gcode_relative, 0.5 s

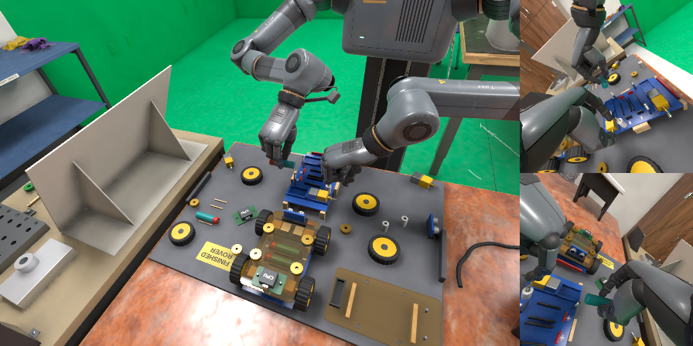R 542 -126 116, 6 -4 -100, 99 -14 6, 4, tips 15 30 123, 24 57 125, 6 44 64, -13 42 57. L 531 18 101, 0 -5 -100, -32 95 -5, 10, tips 16 -28 124, 25 -65 125, 6 -44 71, -13 -41 62. Camera 992 161 595, -56 -45 -69, -53 84 -12

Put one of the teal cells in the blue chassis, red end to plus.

T1 G91 G1 X-54.4 Y57.9 Z-33.1 A-1.0 B-0.4 C-0.3 S0.0
T1 M100 (thumb) 2.5 1.2 -0.3
T1 M100 (middle) 0.0 0.5 -1.2
T1 M100 (ring) -0.2 1.4 -0.1
T2 G91 G1 X27.5 Y97.2 Z-10.2 A0.2 B-0.2 C-31.3 S10.2
T2 M100 (index) 0.2 -1.1 0.4
T2 M100 (middle) 0.0 0.2 1.2
T2 M100 (ring) 0.2 1.0 2.1
